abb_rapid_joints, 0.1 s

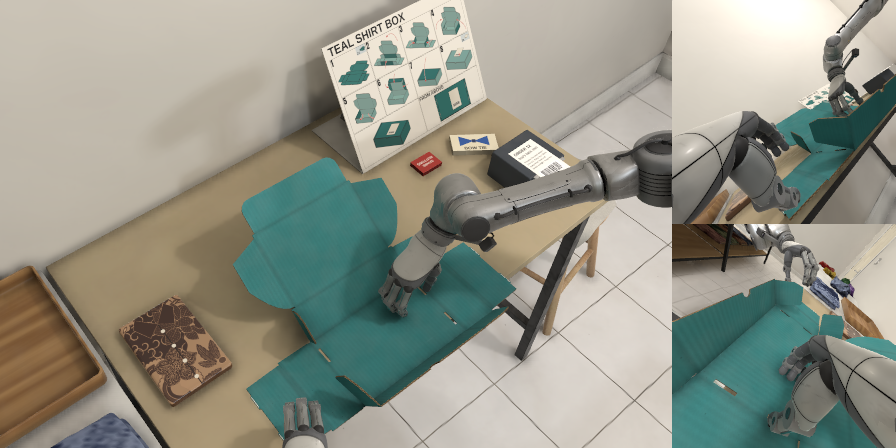R joints 61 41 -75 91 91 -48 -36, 626 -77 21, 1 -7 -100, 2 100 -7, 56, tips 13 15 134, 25 87 135, 6 86 135, -11 87 131. L joints -10 43 -25 109 -13 5 46, 533 257 56, 61 -39 -69, -59 36 -72, 56, tips 13 -15 134, 25 -87 135, 6 -87 135, -12 -87 131. Torso joints 760. Base. Camera 151 529 1148, 49 -41 -77, -64 -77 1
T_ROB_R: MoveAbsJ [61.3,41.3,-75.4,91.1,90.6,-48.3,-35.8], vmax, fine, tool0;
T_ROB_R: g_MoveTo 55.8;
T_ROB_R: Set_thumb [12.7,14.7,133.7];
T_ROB_R: Set_index [25.1,86.9,135.1];
T_ROB_R: Set_middle [6.4,86.4,135.1];
T_ROB_R: Set_ring [-11.4,87.5,131.1];
T_ROB_L: MoveAbsJ [-9.9,43.0,-25.1,108.7,-13.1,5.3,46.5], vmax, fine, tool0;
T_ROB_L: g_MoveTo 55.5;
T_ROB_L: Set_thumb [12.8,-15.2,133.9];
T_ROB_L: Set_index [24.6,-87.0,135.2];
T_ROB_L: Set_middle [6.4,-87.0,135.3];
T_ROB_L: Set_ring [-11.5,-86.9,131.0];
Set_torso [760.1];
Set_base [0.0,0.0,0.0];

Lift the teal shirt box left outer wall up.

T_ROB_R: MoveAbsJ [61.3,40.6,-76.6,90.3,89.6,-48.9,-35.5], vmax, fine, tool0;
T_ROB_R: g_MoveTo 55.7;
T_ROB_R: Set_thumb [12.5,14.6,133.7];
T_ROB_R: Set_index [25.1,84.9,136.1];
T_ROB_R: Set_middle [7.0,87.3,135.9];
T_ROB_R: Set_ring [-11.4,87.3,131.1];
T_ROB_L: MoveAbsJ [-13.1,38.6,-22.9,107.1,-14.5,7.6,43.3], vmax, fine, tool0;
T_ROB_L: g_MoveTo 55.4;
T_ROB_L: Set_thumb [13.1,-14.9,133.9];
T_ROB_L: Set_middle [6.4,-87.1,135.3];
T_ROB_L: Set_ring [-11.5,-86.6,131.0];
Set_base [0.1,0.0,0.0];
